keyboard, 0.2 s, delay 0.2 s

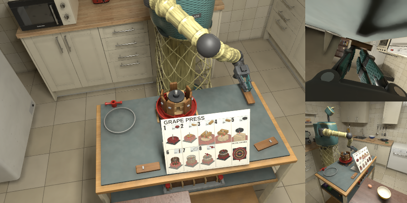R 483 1169 1074, 13 25 -96, 99 0 14, 15. Base. Camera 2110, -6 76 65, 100 8 0

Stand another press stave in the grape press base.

> a34 r17 s24 i8 j1 x8
